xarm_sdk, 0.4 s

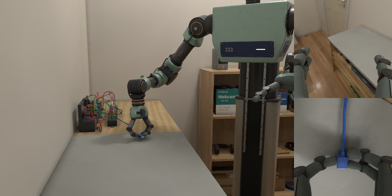R 374 -394 814, 4 10 -99, -91 42 0, 16, tips 0 -18 129, 12 15 130, -12 15 130. L 532 235 1071, 91 0 -41, 0 -100 0, 126, tips 0 75 145, 12 -74 147, -12 -74 147. Base. Camera 1437 398 1228, -80 -57 -17, -58 82 -1
right.set_servo_cartesian([373.6, -394.3, 814.3, 179.9, 6.1, -114.6])
right.set_gripper_position(108)
right.move_thumb(0.0, -18.1, 128.9)
right.move_index(11.5, 15.1, 129.9)
right.move_middle(-11.5, 15.0, 130.5)
left.set_servo_cartesian([531.7, 235.0, 1070.8, 179.8, -65.6, 0.3])
left.set_gripper_position(850)
left.move_thumb(0.0, 75.1, 145.5)
left.move_index(11.5, -74.1, 146.5)
left.move_middle(-11.5, -74.1, 146.5)
base.move(0.0, 0.0, 0.0)

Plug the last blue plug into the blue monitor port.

right.set_servo_cartesian([368.5, -403.0, 837.1, 183.2, 0.2, -111.1])
right.set_gripper_position(0)
right.move_thumb(0.0, 2.1, 116.9)
right.move_index(11.5, -1.1, 120.8)
right.move_middle(-11.5, -3.2, 120.3)
left.set_servo_cartesian([531.8, 235.1, 1070.7, 179.7, -65.6, 0.4])
